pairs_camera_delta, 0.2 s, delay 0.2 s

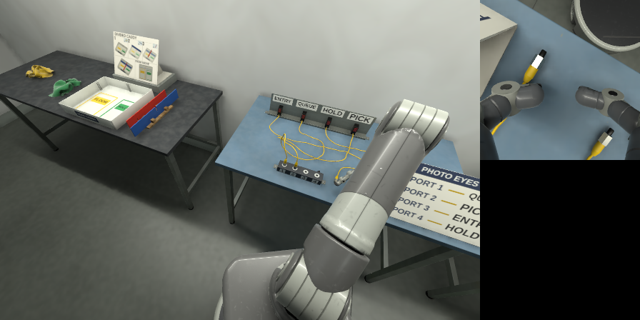R 560 131 882, -5 88 47, -100 -2 -9, 32, tips 0 -29 158, 30 124 157, 0 27 160, -30 125 157. Base. Camera 833, 0 -63 -77

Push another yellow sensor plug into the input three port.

position x=+9 y=+6 z=+6 rotation rx=+0.3 ry=+0.3 rz=-0.3 grip=+1 thumb thumb_x=+0 thumb_y=-1 thumb_z=+1 index index_x=+0 index_y=+0 index_z=+0 middle middle_x=+0 middle_y=+0 middle_z=+0 ring ring_x=+0 ring_y=+0 ring_z=+1 | base forward=+0 left=+0 turn_left=+0.0
